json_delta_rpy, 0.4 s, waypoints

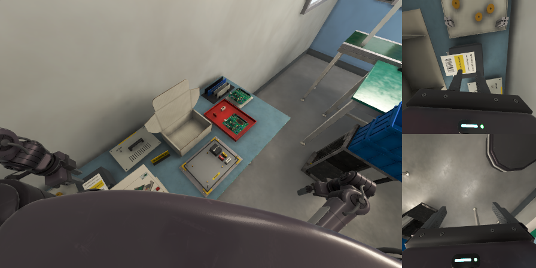R 317 -467 49, 0 0 -100, 0 100 0, 110. L 194 521 164, 0 0 -100, 76 65 0, 31. Base. Head 10 58. Camera 120 14 744, 52 9 -85, 17 -99 0

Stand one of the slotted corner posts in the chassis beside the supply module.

{"right": {"position": {"x": 0.0, "y": -0.2, "z": 0.1}}, "left": {"position": {"x": -121.4, "y": 42.9, "z": -36.2}, "rotation": {"roll": 0.0, "pitch": 0.1, "yaw": 11.1}}, "head": {"pan": -0.1, "tilt": 0.0}}
